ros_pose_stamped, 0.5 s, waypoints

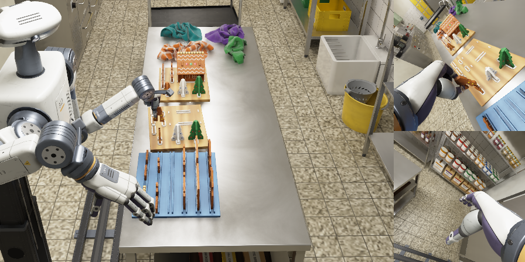R 365 -507 1430, 0 0 -100, 100 0 0, 96, tips 15 -12 123, 21 106 124, 4 106 125, -13 107 122, -28 104 102. L 366 470 1025, 1 2 -100, -17 -99 -2, 0, tips 15 -39 124, 16 -57 125, 7 -45 63, -10 -43 56, -22 -41 51. Base. Camera 511 -1254 2189, 1 81 -59, 100 -1 1
right_pose: {position: {x: 0.3654, y: -0.5071, z: 1.4297}, orientation: {x: 0.707, y: 0.707, z: 0.000, w: 0.000}}
right_gripper: {position: 0.0960}
right_thumb: {thumb_x: 0.0149, thumb_y: -0.0120, thumb_z: 0.1231}
right_index: {index_x: 0.0211, index_y: 0.1057, index_z: 0.1242}
right_middle: {middle_x: 0.0039, middle_y: 0.1063, middle_z: 0.1253}
right_ring: {ring_x: -0.0126, ring_y: 0.1067, ring_z: 0.1216}
right_little: {little_x: -0.0281, little_y: 0.1044, little_z: 0.1022}
left_pose: {position: {x: 0.3660, y: 0.4697, z: 1.0248}, orientation: {x: -0.996, y: 0.084, z: -0.004, w: 0.011}}
left_gripper: {position: 0.0000}
left_thumb: {thumb_x: 0.0153, thumb_y: -0.0390, thumb_z: 0.1238}
left_index: {index_x: 0.0159, index_y: -0.0570, index_z: 0.1253}
left_middle: {middle_x: 0.0065, middle_y: -0.0451, middle_z: 0.0628}
left_ring: {ring_x: -0.0101, ring_y: -0.0433, ring_z: 0.0559}
left_little: {little_x: -0.0218, little_y: -0.0414, little_z: 0.0512}
base: {forward: 0.0000, left: 0.0000, turn_left: 0.000}

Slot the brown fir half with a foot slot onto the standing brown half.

right_pose: {position: {x: 0.3654, y: -0.5070, z: 1.4297}, orientation: {x: 0.707, y: 0.707, z: 0.000, w: 0.000}}
left_pose: {position: {x: 0.3646, y: 0.4819, z: 0.9849}, orientation: {x: -0.998, y: -0.061, z: -0.002, w: 0.012}}
left_gripper: {position: 0.0006}
left_thumb: {thumb_x: 0.0163, thumb_y: -0.0488, thumb_z: 0.1205}
left_index: {index_x: 0.0172, index_y: -0.0462, index_z: 0.1214}
left_middle: {middle_x: 0.0065, middle_y: -0.0452, middle_z: 0.0633}
left_ring: {ring_x: -0.0103, ring_y: -0.0436, ring_z: 0.0556}
left_little: {little_x: -0.0213, little_y: -0.0408, little_z: 0.0513}
